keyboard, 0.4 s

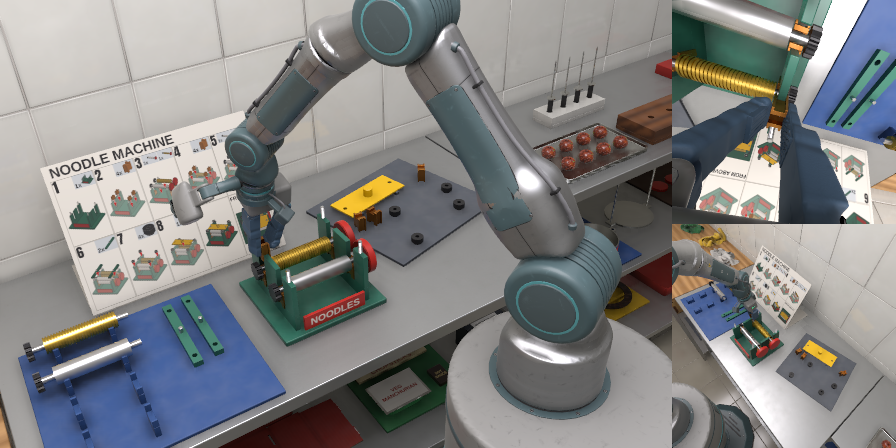R -189 794 1076, -11 98 17, -86 -1 -51, 17. Base. Camera 928, -3 57 82, 100 5 0

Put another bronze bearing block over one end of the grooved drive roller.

> f21 x17
